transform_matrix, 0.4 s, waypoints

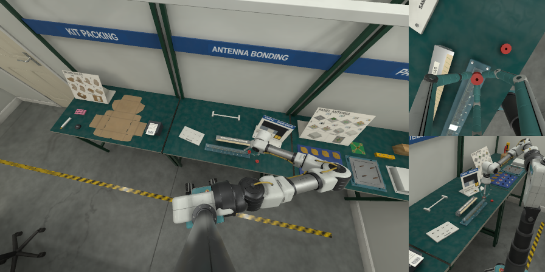R 325 -438 74, 0 0 -100, -88 47 0, 23, tips 0 -18 198, 16 9 199, -16 9 199. Base. Camera 36 -21 1159, 41 -6 -91, -16 -99 -1
matrix: -0.468 -0.884 -0.003 0.325 -0.884 0.468 0.004 -0.438 -0.002 0.004 -1.000 0.074; gripper: 0.023; thumb: 0.000 -0.018 0.198; index: 0.016 0.009 0.199; middle: -0.016 0.009 0.199
base: 0.000 0.000 0.000

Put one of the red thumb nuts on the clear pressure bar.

matrix: -0.468 -0.884 0.005 0.325 -0.884 0.468 0.003 -0.438 -0.005 -0.003 -1.000 0.068; gripper: 0.008; thumb: 0.000 -0.014 0.197; index: 0.011 0.005 0.197; middle: -0.010 0.005 0.197
